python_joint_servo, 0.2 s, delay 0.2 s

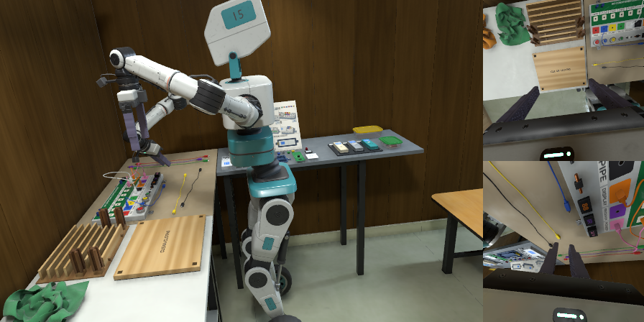R joints 93 1 -120 56 105 -109 -6, 465 -173 913, -35 -57 -74, 84 -54 3, 27. L joints 137 62 -109 92 -67 113 -149, 410 379 1189, 0 0 -100, 0 -100 0, 128. Torso joints 384. Base. Camera 100 1493 1481, -1 -94 -34, -99 5 -10
right.servo_j([1.624, 0.012, -2.097, 0.972, 1.825, -1.903, -0.110])
right.gripper.move(0.027)
left.servo_j([2.398, 1.075, -1.895, 1.600, -1.167, 1.968, -2.597])
left.gripper.move(0.128)
torso.move(0.384)
base.move(0.000, 0.000, 0.000)

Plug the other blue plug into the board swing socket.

right.servo_j([1.564, 0.003, -2.128, 0.891, 1.798, -1.910, -0.180])
left.servo_j([2.397, 1.075, -1.895, 1.601, -1.167, 1.967, -2.597])
